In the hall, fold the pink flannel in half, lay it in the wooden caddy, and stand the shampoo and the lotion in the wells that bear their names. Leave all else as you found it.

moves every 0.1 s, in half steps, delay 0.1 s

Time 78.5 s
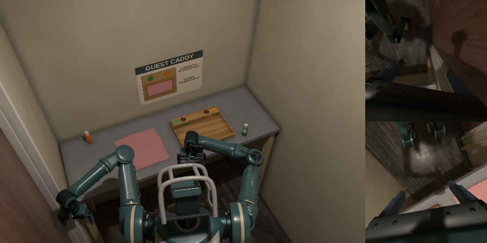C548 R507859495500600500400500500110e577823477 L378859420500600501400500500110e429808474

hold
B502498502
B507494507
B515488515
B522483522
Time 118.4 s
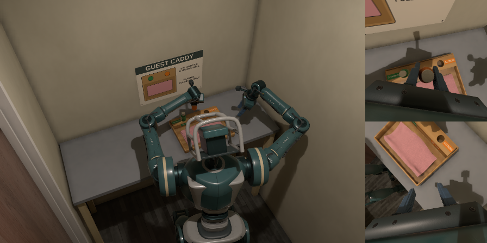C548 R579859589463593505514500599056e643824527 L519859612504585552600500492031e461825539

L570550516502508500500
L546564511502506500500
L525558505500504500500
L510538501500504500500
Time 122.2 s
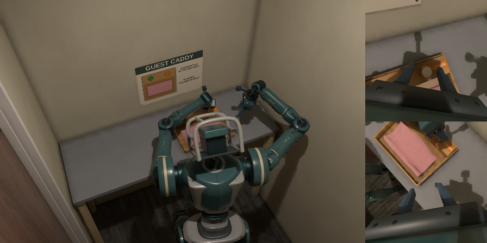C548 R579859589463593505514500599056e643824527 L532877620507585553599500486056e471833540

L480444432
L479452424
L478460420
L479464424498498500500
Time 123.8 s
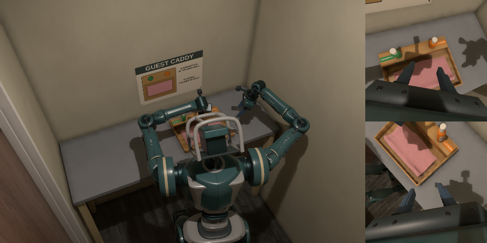C548 R579859589463593505514500599056e643824527 L524858590507585553599500487056e451824537

hold
hold
hold
hold
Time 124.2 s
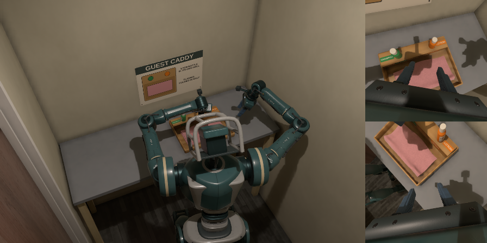C548 R579859589463593505514500599056e643824527 L524858590507585553599500487056e451824537

done
